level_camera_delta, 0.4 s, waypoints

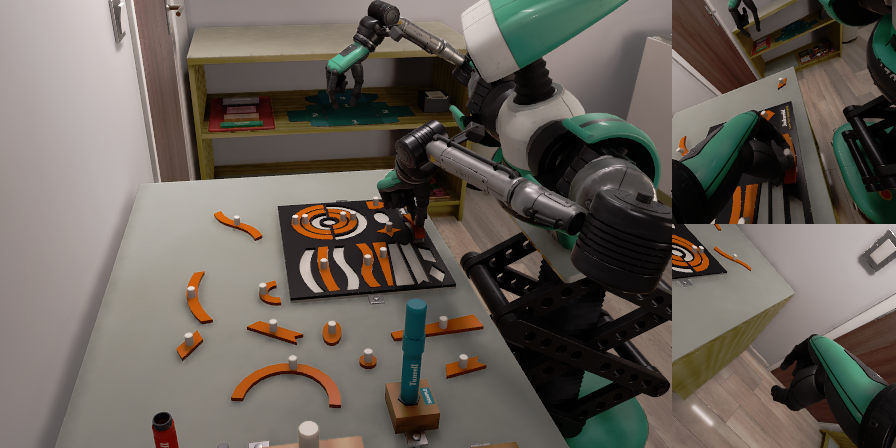R 21 435 1393, 0 100 0, -92 0 -39, 15, tips 15 25 124, 15 68 125, 6 44 74, -9 40 65, -21 39 59. L 148 511 954, 22 97 8, 37 -1 -93, 0, tips 15 -36 124, 16 -58 125, 6 -45 64, -10 -42 57, -22 -41 52. Base. Camera 550, 0 48 88, 100 0 0

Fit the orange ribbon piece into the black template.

R500501500500500500499t500500500i500500501m500500500r500499500l500500500 L498506500501502501499t502493498i501506498m500500500r500500500l500500500 B500500500
